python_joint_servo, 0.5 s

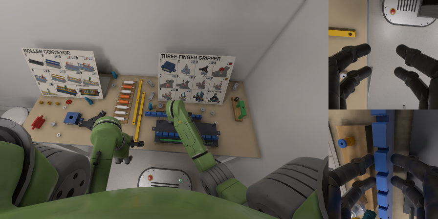R joints -30 -19 42 74 142 95 1, 475 -20 32, 35 1 -94, -94 0 -35, 20, tips 18 -18 147, 18 18 146, -18 19 147, -18 -18 146. L joints -7 -66 53 127 62 -150 73, 216 180 161, 0 0 -100, -100 -6 0, 33, tips 18 25 146, 18 -25 147, -18 -25 147, -18 25 147. Torso joints 758. Base. Camera 95 6 806, 47 4 -88, 8 -100 0
right.servo_j([-0.520, -0.327, 0.737, 1.288, 2.470, 1.654, 0.023])
right.gripper.move(0.020)
right.move_thumb(0.018, -0.018, 0.147)
right.move_index(0.018, 0.018, 0.146)
right.move_middle(-0.018, 0.019, 0.147)
right.move_ring(-0.018, -0.018, 0.146)
left.servo_j([-0.128, -1.156, 0.923, 2.214, 1.080, -2.619, 1.267])
left.gripper.move(0.033)
left.move_thumb(0.018, 0.025, 0.146)
left.move_index(0.018, -0.025, 0.147)
left.move_middle(-0.018, -0.025, 0.147)
left.move_ring(-0.018, 0.025, 0.147)
torso.move(0.758)
base.move(0.000, 0.000, 0.000)

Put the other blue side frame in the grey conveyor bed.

right.gripper.move(0.000)
right.move_thumb(0.018, -0.007, 0.144)
right.move_index(0.018, 0.007, 0.142)
right.move_middle(-0.018, 0.003, 0.142)
right.move_ring(-0.018, -0.005, 0.142)
left.move_thumb(0.018, 0.024, 0.146)
left.move_index(0.018, -0.025, 0.146)
left.move_middle(-0.018, -0.025, 0.146)
left.move_ring(-0.018, 0.025, 0.146)
